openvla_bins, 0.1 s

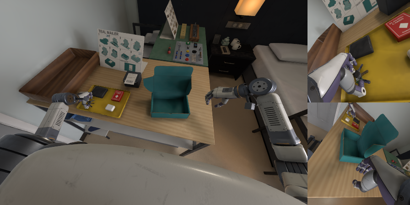R 340 9 606, 0 55 84, -85 -44 29, 31, tips 15 24 124, 21 70 125, 4 70 126, -12 70 122, -27 72 109. L -473 0 784, 0 54 84, 2 84 -54, 33, tips 15 -13 108, 16 -79 108, 6 -44 74, -10 -40 66, -22 -39 59. Base. Head 11 57. Camera 1542, 0 -54 -84

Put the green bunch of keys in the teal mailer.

128 128 128 128 128 128 82 128 128 128 128 128 128 128 128 128 128 128 128 128 128 128 128 127 125 128 128 128 94 128 128 128 128 128 128 128 128 128 128 128 128 128 128 128 128 128 128 128 128
